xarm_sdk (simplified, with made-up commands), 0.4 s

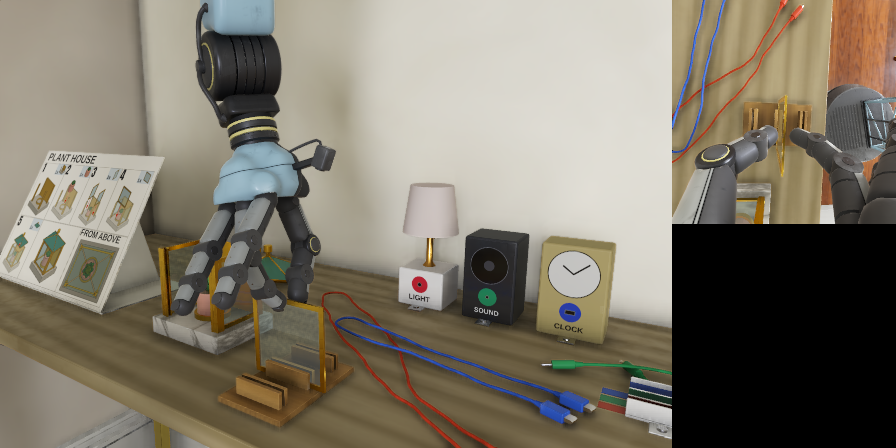R 582 -186 126, -15 -28 -95, -97 22 8, 14, tips 0 -20 176, 30 125 157, 0 18 178, -30 125 157. Camera 66 -447 318, 92 35 -19, 36 -93 0
arm.set_servo_cartesian([582.1, -185.6, 126.0, 174.9, -17.7, -101.2])
arm.set_gripper_position(80)
arm.move_thumb(0.0, -20.1, 176.1)
arm.move_index(30.3, 124.6, 157.0)
arm.move_middle(0.0, 17.5, 177.6)
arm.move_ring(-30.3, 125.0, 156.6)

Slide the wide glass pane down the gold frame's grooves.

arm.set_servo_cartesian([582.4, -185.4, 112.3, 175.1, -17.7, -101.2])
arm.move_thumb(0.0, -20.0, 176.2)
arm.move_index(30.3, 124.8, 157.5)
arm.move_middle(0.0, 17.3, 177.8)
arm.move_ring(-30.3, 125.4, 156.8)
